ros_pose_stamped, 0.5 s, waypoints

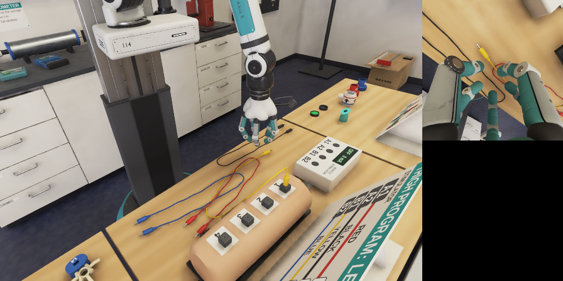R 487 235 91, 3 3 -100, 3 -100 -3, 49, tips 0 -36 147, 25 -8 146, 18 25 147, -18 25 147, -25 -8 147. Base. Camera 1012 -244 581, -71 40 -58, 52 85 -6
pose: {position: {x: 0.4868, y: 0.2355, z: 0.0908}, orientation: {x: -1.000, y: -0.015, z: -0.014, w: 0.014}}
gripper: {position: 0.0489}
thumb: {thumb_x: 0.0000, thumb_y: -0.0365, thumb_z: 0.1467}
index: {index_x: 0.0246, index_y: -0.0080, index_z: 0.1463}
middle: {middle_x: 0.0183, middle_y: 0.0246, middle_z: 0.1466}
ring: {ring_x: -0.0176, ring_y: 0.0245, ring_z: 0.1471}
little: {little_x: -0.0254, little_y: -0.0080, little_z: 0.1472}
base: {forward: 0.0000, left: 0.0000, turn_left: 0.000}

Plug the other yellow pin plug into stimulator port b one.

pose: {position: {x: 0.4752, y: 0.2414, z: 0.0607}, orientation: {x: -1.000, y: -0.007, z: 0.000, w: 0.009}}
thumb: {thumb_x: 0.0000, thumb_y: -0.0364, thumb_z: 0.1468}
index: {index_x: 0.0247, index_y: -0.0080, index_z: 0.1463}
middle: {middle_x: 0.0183, middle_y: 0.0247, middle_z: 0.1465}
ring: {ring_x: -0.0176, ring_y: 0.0247, ring_z: 0.1470}
little: {little_x: -0.0251, little_y: -0.0078, little_z: 0.1470}
base: {forward: -0.0001, left: -0.0002, turn_left: 0.000}
